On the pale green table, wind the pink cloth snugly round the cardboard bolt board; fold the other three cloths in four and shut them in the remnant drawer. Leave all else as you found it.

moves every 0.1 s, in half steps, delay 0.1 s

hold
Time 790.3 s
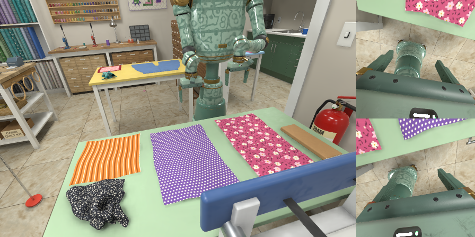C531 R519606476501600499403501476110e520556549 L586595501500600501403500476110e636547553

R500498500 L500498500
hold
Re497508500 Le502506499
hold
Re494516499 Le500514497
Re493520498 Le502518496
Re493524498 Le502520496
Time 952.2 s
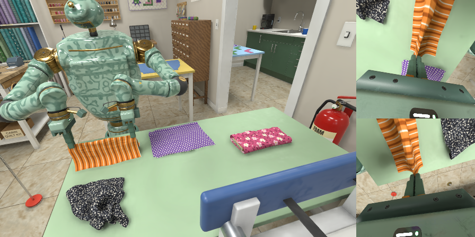C531 R392608386503599488523488403002e324578410 L450610401503599488477512597001e501576453

R506454476490498498500 L505454481492498496500
R504472486 L503472487
L502490496497500500500
hold
hold
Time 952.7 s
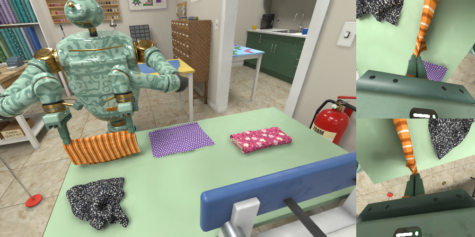C531 R393601382504599483524483404002e325573408 L451602397504598483476518596001e501570451

hold
hold
hold
hold
hold
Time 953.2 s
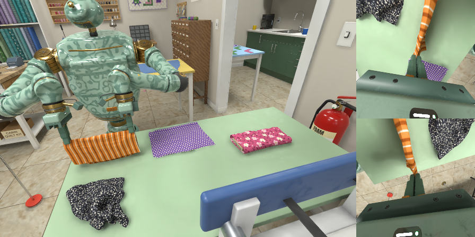C531 R393601382504598483524483404002e325573408 L451602397504598483476518596001e501570451

hold
hold
hold
hold
hold
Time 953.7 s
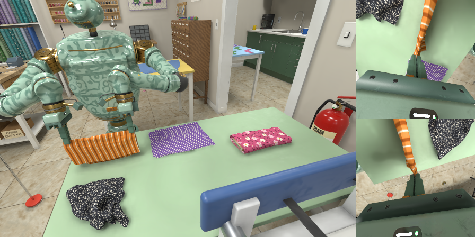C531 R393601382504598483524483404002e325573408 L451602397504598483476518596001e501570451

hold
R491492536497500500500 L491494536497500500500
R483488571493500498500 L482490572494500499500
R481488581493500498500e467486504 L481488581493500498500
R483492574494500499500e476488502 L483492574495500497500
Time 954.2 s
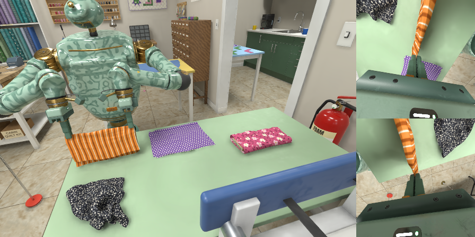C531 R391599392505598479524479405002e320571408 L448601407505598479476521595001e505569453

R484496562e482486500 L484498562
R486500558500500500500 L486500556500500500500
R488504554 L487504553e508498506
R488508549503500500500 L488508549e504504505
R493512529507500502500 L494512531507500502500
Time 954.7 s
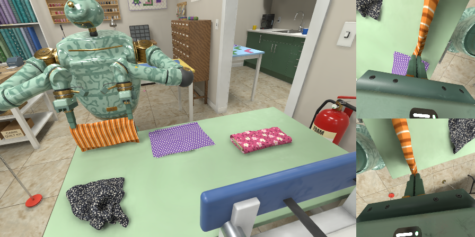C531 R387600408506597477524476406002e316568408 L444601423506597477477524594001e508565455

R499514508513500503500 L499514508513500503500
R503518487517500504500 L503518487517500504500
R505522472519500505500 L505522472519500505500
R509526467521500503500 L509526464519500505500
R509528464519500505500 L509526464519500505500
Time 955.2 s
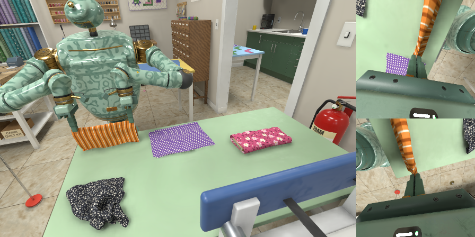C531 R387605407502600492524491403002e316570409 L445606421502600492476509597001e508568455

R508530465521500506500 L509528467521500506500
R508530465522500505500e525520502 L509532467524500506500
R509532467524502504500e530520501 L508534465524500506500
R507534468524502506500e533516499 L508534465522500505500
R507534468521500506500e536512496 L507534468522500505500
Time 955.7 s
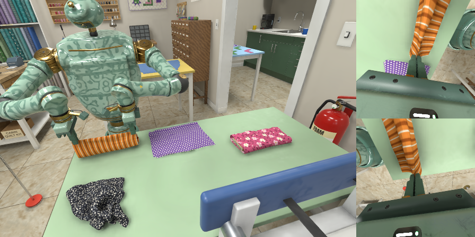C531 R390614397497599514523515404002e322575409 L447615411496599514476485596001e502573453

R507534471519500505500e537510498 L507532471519500505500
R505534472518500503500 L508532472518500503500
R505534475517500504500 L507532474517500504500
R505534475517500504500 L507532474514500504500
R505534475515500503500e543494496 L507534474515500503500
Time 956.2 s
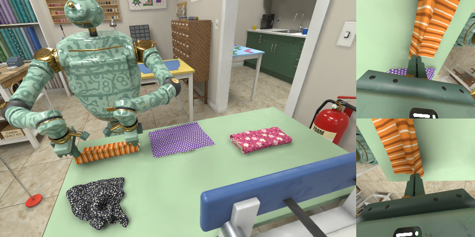C531 R392623389492594533522534409002e333577409 L449625403492594533478466591001e493575447

R505534478514500504500e546492496 L506534476515500503500
R503530479514500504500 L505530481513500503500
R502518490 L504518489508500501500
R500504497 L502504496
hold
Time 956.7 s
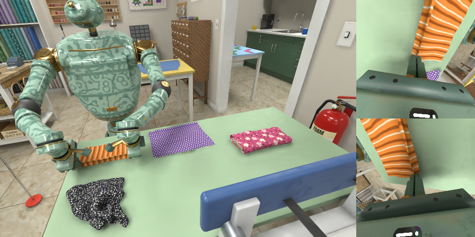C531 R393631384489589544521545414002e345577408 L450632398489589545479454586001e481576442

hold
hold
R500474500490500498500 L500474503487500497500
R500448503478500495500 L498448504476500494500e552496519
R499438506474500493500 L498438504474500493500
